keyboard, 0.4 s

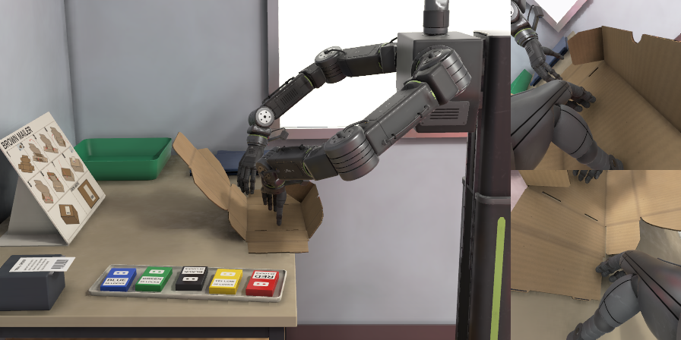R -6 603 2170, 8 98 18, -44 20 -88, 81, tips 13 -11 103, 18 88 104, 5 91 105, -11 90 102, -23 88 86. L 51 609 1878, 0 100 8, -2 8 -100, 81, tips 12 8 103, 18 -89 104, 4 -90 105, -11 -90 102, -24 -88 86. Base. Camera 1425, 0 25 97, 100 2 0

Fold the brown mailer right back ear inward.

R> a34 r12 s10 k1 q3 l5 index 0 1 0 middle -2 3 -1 L> f10 k4 thumb 1 1 0
